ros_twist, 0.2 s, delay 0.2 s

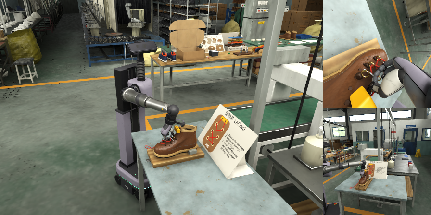R 595 -268 142, -1 50 -87, -36 -81 -46, 0, tips 15 32 91, 16 44 92, 5 36 58, -8 35 51. Base. Camera 1419 -1216 968, -62 65 -44, 73 68 -1

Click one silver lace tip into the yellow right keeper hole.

twist: {linear: {x: -0.003, y: -0.002, z: 0.001}, angular: {x: 0.00, y: 0.00, z: 0.00}}
gripper: {position: 0.000}
thumb: {thumb_x: 0.000, thumb_y: 0.000, thumb_z: 0.000}
index: {index_x: 0.000, index_y: 0.000, index_z: 0.000}
middle: {middle_x: 0.000, middle_y: 0.000, middle_z: 0.000}
ring: {ring_x: 0.000, ring_y: 0.000, ring_z: 0.000}
cmd_vel: {linear: {x: 0.000, y: 0.000}, angular: {z: 0.00}}
